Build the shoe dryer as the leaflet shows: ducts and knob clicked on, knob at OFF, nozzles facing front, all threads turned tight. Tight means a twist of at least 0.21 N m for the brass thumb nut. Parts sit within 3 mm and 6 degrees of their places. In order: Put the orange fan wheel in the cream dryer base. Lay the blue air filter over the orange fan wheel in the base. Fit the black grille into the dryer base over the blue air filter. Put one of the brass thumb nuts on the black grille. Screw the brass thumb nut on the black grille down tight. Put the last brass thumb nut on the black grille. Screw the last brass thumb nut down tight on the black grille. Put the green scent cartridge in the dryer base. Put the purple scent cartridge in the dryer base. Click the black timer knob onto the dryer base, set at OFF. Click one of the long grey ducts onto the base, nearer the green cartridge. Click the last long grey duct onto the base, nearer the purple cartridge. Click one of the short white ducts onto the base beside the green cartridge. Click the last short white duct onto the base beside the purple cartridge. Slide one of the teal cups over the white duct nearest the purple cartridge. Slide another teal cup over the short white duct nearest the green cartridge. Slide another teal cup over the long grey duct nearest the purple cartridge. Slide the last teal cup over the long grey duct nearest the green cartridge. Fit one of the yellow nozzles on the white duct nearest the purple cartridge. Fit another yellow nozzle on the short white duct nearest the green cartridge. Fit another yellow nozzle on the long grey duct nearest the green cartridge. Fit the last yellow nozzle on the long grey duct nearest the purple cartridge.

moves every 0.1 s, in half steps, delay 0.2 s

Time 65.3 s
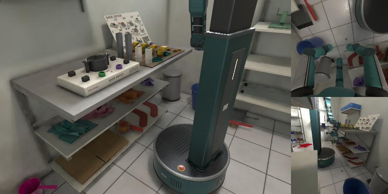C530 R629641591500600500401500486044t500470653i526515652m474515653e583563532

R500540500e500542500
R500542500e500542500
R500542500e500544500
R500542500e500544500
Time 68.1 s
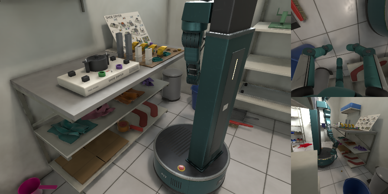C530 R629704591500600500401500486044t500470653i526515652m474515653e583627532

R500526500e498540496
R500520500e499528497
R498514499e500514500
hold
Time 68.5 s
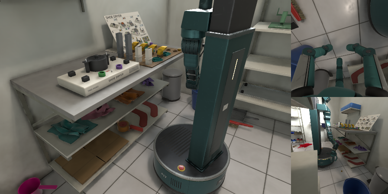C530 R629711591500600500401500486044t500470653i526515652m474515653e583636532

hold
R471502511500494500500
R440502523502484501500
R417500530500478500500
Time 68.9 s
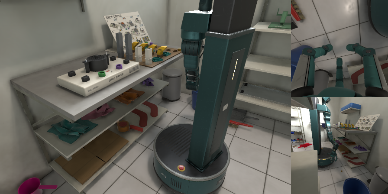C530 R629713591500600500401500486044t500470653i526515652m474515653e582638532

R405500535500474500500
R399500538500472500500
R399502538502474501500
R399500538502474501500
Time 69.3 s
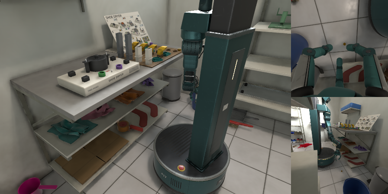C530 R610713598500600500405500469044t500470653i526515652m474515653e576639531

R400500536499474502500
R414500533499476502500
R431500527502480501500
R460500513
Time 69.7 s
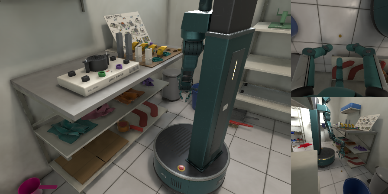C530 R588712606500600500413500451044t500470653i526515652m474515653e568639533

R485500505
R500500500499500502500
hold
hold
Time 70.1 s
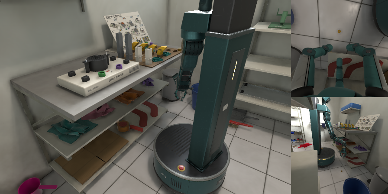C530 R581713609500600501416501445044t500470653i526515652m474515653e565638535

hold
R500506500
R500514500e500514500
R500520500e501526498
R500528500e499534497
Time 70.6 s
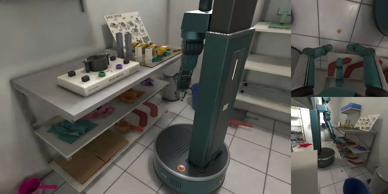C530 R581713609500600500416500445044t500470653i526515652m474515653e565638535

R500536500e500538500
R500546500e500542500
R500552500e501542503
R500552500e501540503
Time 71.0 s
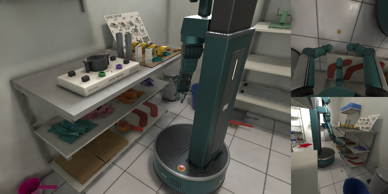C530 R581719609500600500416500445044t500470653i526515652m474515653e565645535

R500546500e500540500
R500542500e500542500
R500540500e500542500
R500542500e500542500
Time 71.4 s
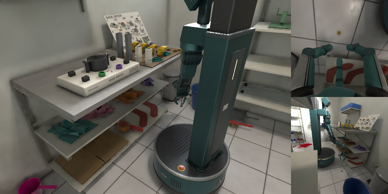C530 R581730609500600500416500445044t500470653i526515652m474515653e565654536

R500544500e500542500
R500540500e500544500
R500540500e500542500
R500542500e500542500
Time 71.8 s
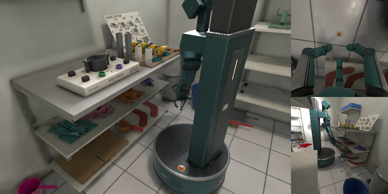C530 R581739609500600500416500445044t500470653i526515652m474515653e565663536

R500544500e500542500
R500542500e500544500
R500542500e500544500
R500544500e500544500
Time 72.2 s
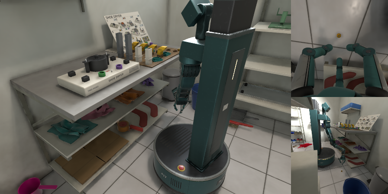C530 R581748609500600500416500445044t500470653i526515652m474515653e565672536

R500542500e501544498
R500540500e501544498
R500542500e500544500
R500546500e500544500
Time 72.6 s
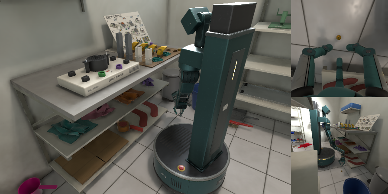C530 R581757609500600500416500445044t500470653i526515652m474515653e565681536

R500546500e500544500
R500542500e501544498
R500542500e500544500
R500544500e500544500
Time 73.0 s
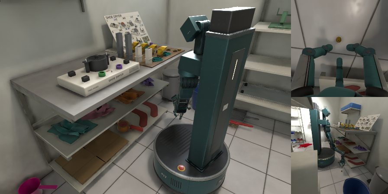C530 R581767609500600500416500445044t500470653i526515652m474515653e565691536

R500546500e500544500
R500542500e500544500
R500536500e499544497
R500528500e500542496
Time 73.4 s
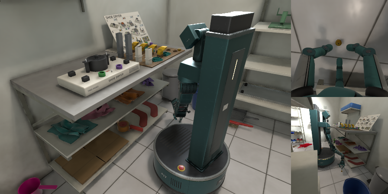C530 R581776609500600500416500445044t500470653i526515652m474515653e565700536

R500520500e499530497
R500510500
hold
hold
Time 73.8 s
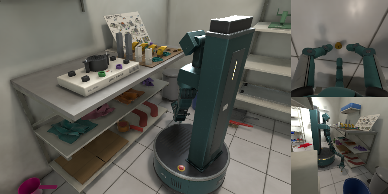C530 R581783609500600500416500445044t500470653i526515652m474515653e565709535

R495522504500496500500
R493542508500492500500
R494550506
R498548503
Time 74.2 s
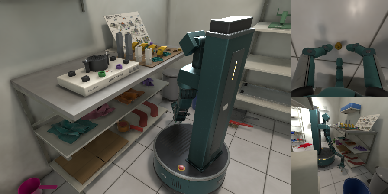C530 R581785609500600500417500444044t500470653i526515652m474515653e565708536

R500540500
R500528500
hold
hold
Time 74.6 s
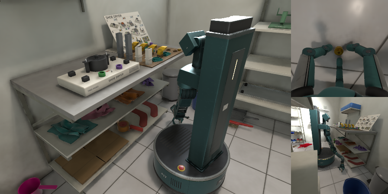C530 R580794610500600500418500442044t500470653i526515652m474515653e565705542

R499508497t500499500
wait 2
Rt500502500i498499500m502499500
Rt500508500i493496500m507496500
Rt500511500i490494500m510494500
Rt500512500m510494500
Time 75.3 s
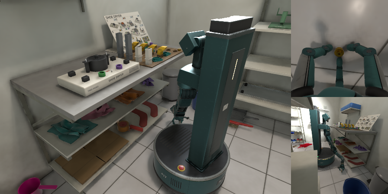C530 R580795610500600500418500442044t500470652i527516652m474515652e565704543

R499508497t500510500i489493500m511494500
Rt500498500i488493499m499501500
Ri486492499
Rt500502499i495497497m504498498
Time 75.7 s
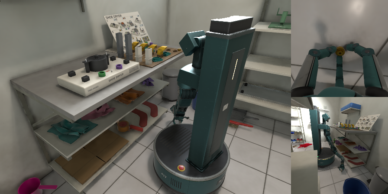C530 R580795610500600499418499442028t500483653i526515654m482510654e565704544

Rt500509498i491495496m510494497
Rt500512497i487492494m514492495
Rt500509496i485491494m511493494
Rt500507497m509495495
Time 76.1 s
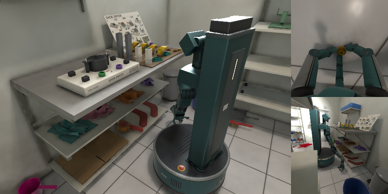C530 R580795609500600498418499442026t500483652i524514654m484509652e565704544

Rm509495495
hold
hold
Rt500503499i492496498m505498498
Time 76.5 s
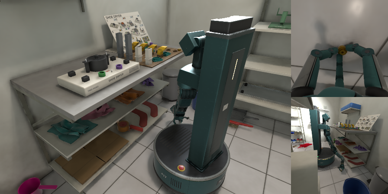C530 R580795609500600498418499442020t500487651i524514652m488507651e565704544

R498504503t500500499i499500500m501500500
R499502502t500499500i501500500m499500500
Rt500498500i501500500m499501500
R500500496503498499500t500498500i501501500m498501500
R501498491t500497500i502501500m497502500
R501498487500496500500t500488500i507504500m490506500
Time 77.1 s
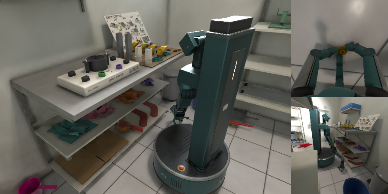C530 R580795610500600500418500442024t500485652i526515652m487508652e565704543

R503498488500494500500t500487501i507504500m489506500
R502500489i504502500
R501502491500498500500i499500500
R501502494500498500500i497498500
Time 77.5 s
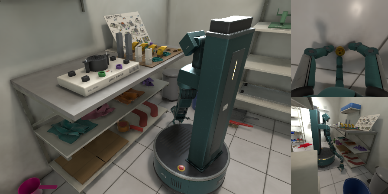C530 R581795607500600500420500440044t500473652i532519653m478513652e565707538

R501502498t500499500i496498500m499501501
R500502500i497498500
Ri497498500
R500504500i496498500
hold
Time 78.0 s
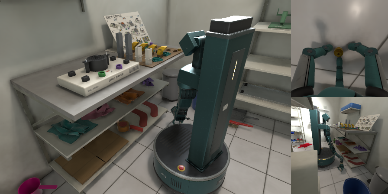C530 R581795606500600500421500439046t500470653i530517653m475515653e565708537

Ri496498500
Ri495497500
Rt500503500m503499500
Rt500509500i492495499m508496500
Rt500512500i488493499m511494500
Rt500511500i488493499m511494500
Rt500500499i489494500m506497500
Rt500497500i496497500m501499499
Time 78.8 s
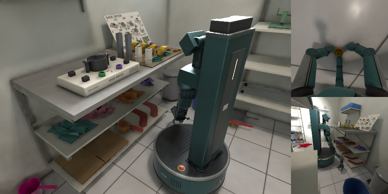C530 R580795607500600500421500439032t500478653i524514653m479512653e565708537

Rt500505498i496498497m507496496
Rt500511497i492496495m512493494
Rt500513495i489493493m516491492
Rt500511496i488493494
